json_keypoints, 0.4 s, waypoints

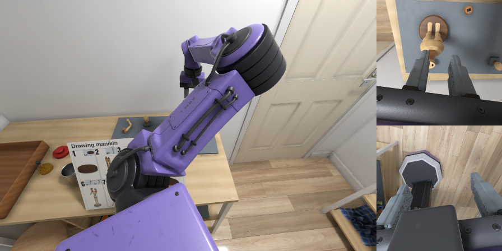R 435 -301 371, 0 0 -100, 0 -100 0, 94. L 361 556 294, -5 -4 -100, -83 56 2, 31. Base. Head 62 47. Camera 88 70 722, 32 61 -73, 88 -47 0
{"right": {"points": [435.0, -301.1, 490.7, 435.1, -244.0, 370.7, 435.1, -358.0, 370.7]}, "left": {"points": [367.4, 560.0, 414.3, 340.0, 570.1, 295.1, 382.8, 541.5, 293.9]}, "base": [0.0, 0.0, 0.000], "head": [1.082, 0.813]}

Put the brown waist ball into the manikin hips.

{"right": {"points": [434.7, -300.9, 491.2, 434.7, -243.8, 371.2, 434.7, -357.8, 371.2]}, "left": {"points": [311.5, 563.5, 386.7, 275.1, 582.5, 270.1, 301.3, 529.2, 268.4]}}
